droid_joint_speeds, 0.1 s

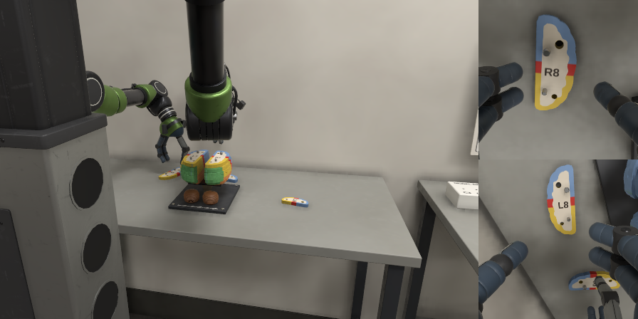R joints -15 21 88 -20 -74 -149, 638 -105 150, 0 0 -100, -96 28 0, 52, tips 0 -35 146, 12 34 147, -12 34 147. L joints -8 32 56 39 -94 81, 627 75 60, 0 0 -100, -31 -95 0, 60, tips 0 39 146, 12 -38 147, -12 -37 146. Torso joints 693. Base. Camera -474 -390 452, 93 19 -32, 20 -98 0

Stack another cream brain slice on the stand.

[0.00, 0.00, 0.00, 0.00, 0.00, 0.00, 0.59, 0.000, 0.000, 0.000, 0.000, 0.000, 0.000, 0.000, 0.000, 0.000, 0.00, 0.00, 0.00, 0.00, 0.00, 0.00, 0.53, 0.000, 0.000, 0.000, 0.000, 0.000, 0.000, 0.000, 0.000, 0.000, 0.000, 0.000, 0.000, 0.00]
